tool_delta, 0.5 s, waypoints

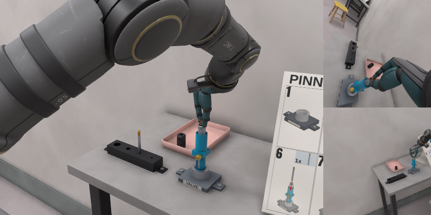R 87 325 697, -1 100 4, -26 -4 96, 2, tips 13 28 105, 13 48 106, 5 36 60. Base. Camera 1284, 0 39 92, 100 1 0

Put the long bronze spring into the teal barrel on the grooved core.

R500500496500500500504t500497500i499503500m500500500 B500500500
